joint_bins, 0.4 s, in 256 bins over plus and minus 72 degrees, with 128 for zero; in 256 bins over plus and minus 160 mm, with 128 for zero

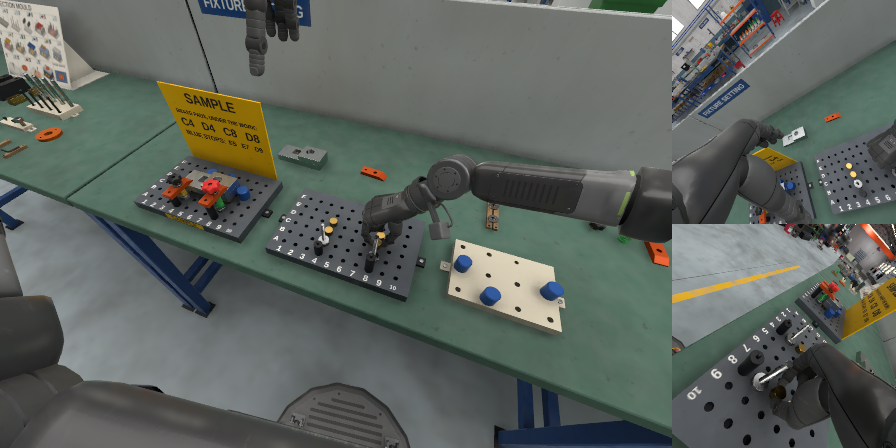R joints 92 28 -108 93 113 -40 -38, 439 -1 52, 0 0 -100, 0 100 0, 7, tips 16 31 124, 16 60 125, 7 45 63, -10 42 56, -22 42 51. L joints 120 42 -73 103 87 -104 60, 429 167 429, 0 0 -100, -100 0 0, 96, tips 15 12 123, 21 -106 124, 4 -106 125, -13 -107 122, -28 -104 102. Torso joints 338. Base. Head 12 50. Camera 74 16 545, 62 13 -77, 20 -98 0

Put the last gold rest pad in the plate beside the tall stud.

126 128 128 127 127 129 127 0 129 128 128 128 128 128 128 128 128 128 128 128 128 128 128 128 128 128 128 128 128 128 255 128 128 128 128 128 128 128 128 128 128 128 128 128 128 128 128 128 128 128 128 128
